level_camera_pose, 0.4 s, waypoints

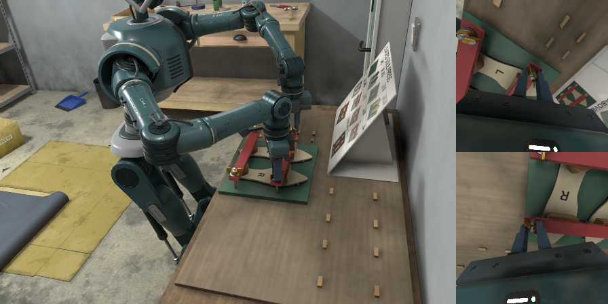R 84 635 893, -1 100 0, -6 0 100, 18. L 159 635 1140, 0 100 -1, 100 0 6, 18. Base. Camera 730, -4 53 85, 100 8 0
R521659473499600500494500600018 L540659535500600499600500506018 B500500500

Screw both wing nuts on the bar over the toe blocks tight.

R521659473499600500496500600001 L540659535500600499600500504000
